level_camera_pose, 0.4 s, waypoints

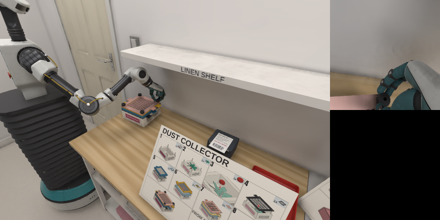R -58 530 928, -1 100 0, 92 1 40, 15, tips 14 34 123, 24 62 124, 6 67 125, -10 43 56, -22 41 51. Base. Camera 647, -1 55 83, 100 1 0
R485632482499600500592501540015t500500500i500500500m500500500r500500500l500500500 B500500500

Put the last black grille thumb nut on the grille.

R486633483499600500596501471001t500504499i500499500m500497499l501500501
